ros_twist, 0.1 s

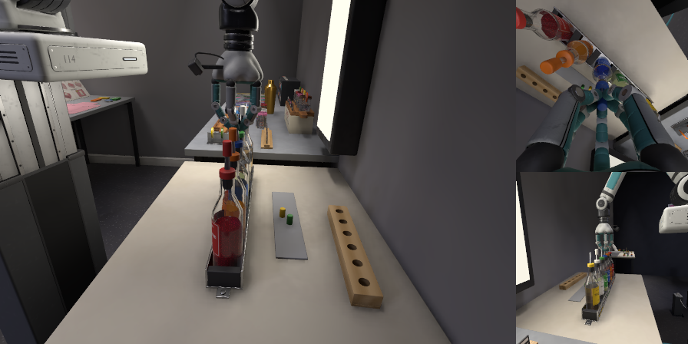R 467 55 261, 0 -1 -100, 3 100 -1, 9, tips 0 -13 146, 13 -4 145, 8 10 145, -7 10 146, -12 -4 145. Base. Camera 625 -525 401, -17 91 -39, 98 20 4

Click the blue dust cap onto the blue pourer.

twist: {linear: {x: 0.001, y: 0.003, z: 0.015}, angular: {x: 0.00, y: 0.00, z: 0.00}}
gripper: {position: 0.000}
thumb: {thumb_x: 0.000, thumb_y: -0.031, thumb_z: 0.015}
index: {index_x: 0.041, index_y: -0.010, index_z: 0.020}
middle: {middle_x: 0.025, middle_y: 0.036, middle_z: 0.020}
ring: {ring_x: -0.025, ring_y: 0.036, ring_z: 0.020}
little: {little_x: -0.040, little_y: -0.010, little_z: 0.020}
cmd_vel: {linear: {x: 0.000, y: 0.000}, angular: {z: 0.00}}
